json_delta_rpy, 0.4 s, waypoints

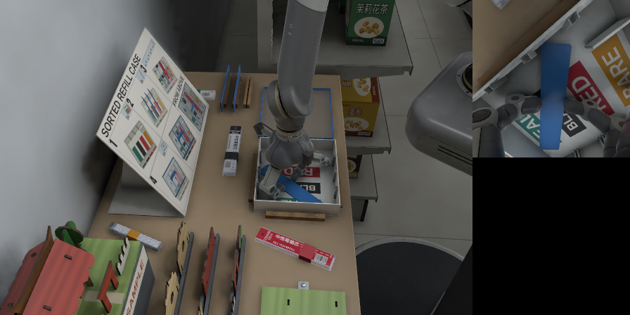R 378 228 8, 0 0 -100, -9 -100 0, 30, tips 0 -26 158, 30 124 157, 0 28 160, -30 123 158. Base. Camera -67 861 894, 49 -50 -71, -75 -66 -4

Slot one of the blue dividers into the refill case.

{"arm": {"position": {"x": -1.5, "y": -1.3, "z": 10.0}, "grip": 0.10, "thumb": {"thumb_x": 0.0, "thumb_y": 0.5, "thumb_z": -1.4}, "index": {"index_x": 0.0, "index_y": -13.1, "index_z": 10.3}, "middle": {"middle_x": 0.0, "middle_y": -5.7, "middle_z": -1.8}, "ring": {"ring_x": 0.0, "ring_y": -12.3, "ring_z": 9.7}}}
